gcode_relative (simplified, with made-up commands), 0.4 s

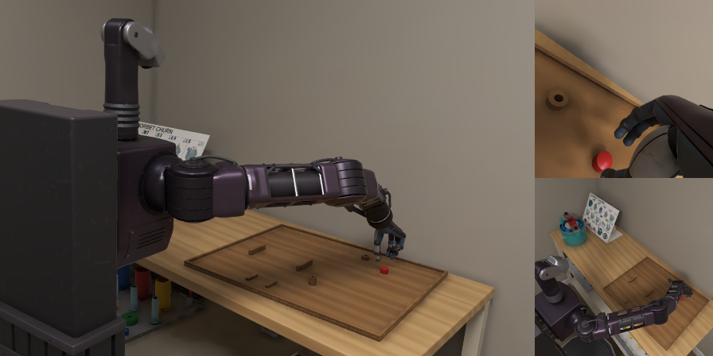R 672 -335 57, -1 0 -100, 93 -38 -1, 33, tips 13 17 104, 20 62 105, 6 62 105, -9 34 55, -18 33 50. Base. Camera -611 -723 547, 84 50 -22, 53 -85 7

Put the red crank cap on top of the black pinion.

G91 G1 X0.9 Y-4.6 Z-5.4 A-0.1 B0.0 C-0.8 S33.1
